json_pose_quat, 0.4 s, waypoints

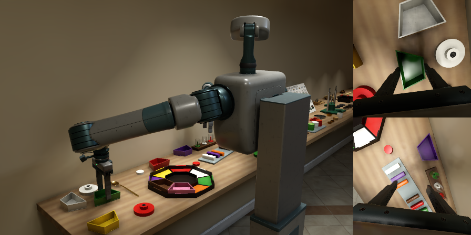R 597 -415 177, 0 0 -100, 86 -51 0, 94. L 576 369 34, 0 0 -100, 99 -14 0, 76. Base. Camera -639 1086 764, 69 -68 -26, -71 -71 -1
{"right": {"position": [0.597, -0.415, 0.177], "rotation": [0.000, -0.869, -0.494, 0.001], "gripper": 0.094}, "left": {"position": [0.576, 0.369, 0.034], "rotation": [0.002, -0.755, -0.656, 0.001], "gripper": 0.076}, "base": [0.000, 0.000, 0.000]}

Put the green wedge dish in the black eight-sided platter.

{"left": {"position": [0.564, 0.341, 0.104], "rotation": [0.001, -0.743, -0.669, 0.001], "gripper": 0.072}}
